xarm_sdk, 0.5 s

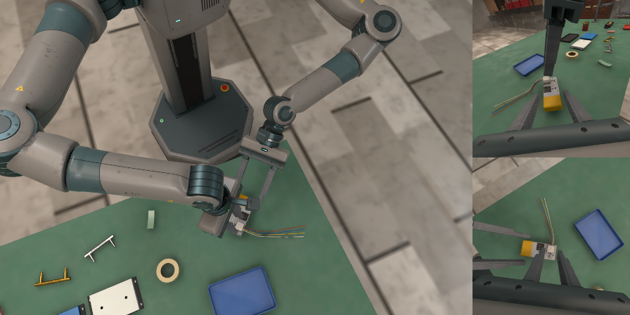R 687 -219 907, 21 15 -97, 58 -81 0, 32. L 641 -152 874, 47 -67 -57, -82 -58 0, 63. Camera 795 -298 1696, -31 21 -93, 53 85 1
right.set_servo_cartesian([686.7, -218.8, 906.7, 180.0, -15.0, 35.6])
right.set_gripper_position(211)
left.set_servo_cartesian([640.7, -151.6, 874.2, 179.9, -55.1, -54.7])
left.set_gripper_position(416)

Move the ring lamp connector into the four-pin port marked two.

right.set_servo_cartesian([676.9, -225.3, 951.9, 180.1, -14.9, 35.7])
left.set_servo_cartesian([624.9, -129.8, 916.1, 180.0, -55.1, -54.7])
